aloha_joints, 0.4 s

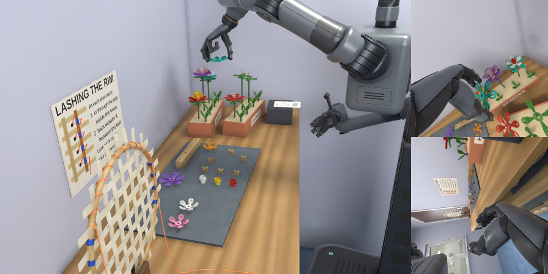R joints -43 15 -10 111 -75 83 -160, 217 -56 941, -34 83 44, 64 55 -53, 50, tips 17 13 124, 27 79 125, 6 80 125, -16 80 121. L joints 118 38 -101 66 -83 73 -116, 645 -4 1172, -8 0 -100, -97 -24 7, 75, tips 17 0 124, 28 -92 125, 6 -91 125, -13 -42 58. Torso joints 683. Base. Camera -26 1328 1491, 45 -79 -41, -88 -47 -5
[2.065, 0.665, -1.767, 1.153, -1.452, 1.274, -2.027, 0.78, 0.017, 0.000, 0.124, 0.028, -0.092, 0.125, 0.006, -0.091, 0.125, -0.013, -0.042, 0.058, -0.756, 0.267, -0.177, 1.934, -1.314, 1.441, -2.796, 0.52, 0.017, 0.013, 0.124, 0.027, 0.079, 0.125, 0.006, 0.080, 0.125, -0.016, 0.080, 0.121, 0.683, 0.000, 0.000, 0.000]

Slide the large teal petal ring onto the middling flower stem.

[2.039, 0.462, -1.690, 1.048, -1.447, 1.165, -2.152, 0.62, 0.017, -0.006, 0.125, 0.028, -0.089, 0.126, 0.006, -0.089, 0.124, -0.013, -0.043, 0.058, -0.756, 0.267, -0.177, 1.936, -1.314, 1.441, -2.796, 0.52, 0.017, 0.013, 0.124, 0.027, 0.079, 0.125, 0.006, 0.081, 0.125, -0.016, 0.080, 0.121, 0.682, 0.000, 0.000, 0.000]
